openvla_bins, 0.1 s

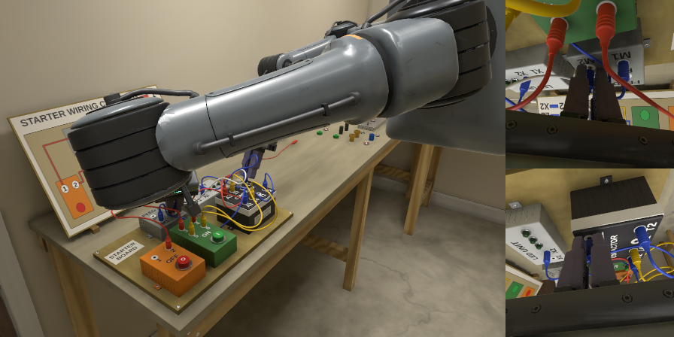R -12 12 952, -28 96 1, 81 24 -54, 10. L -190 90 863, -20 57 80, -92 17 -36, 10. Base. Camera 1353, 0 -90 -43

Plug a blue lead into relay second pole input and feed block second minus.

129 131 129 130 129 126 1 129 131 129 126 129 127 0 128 128 128
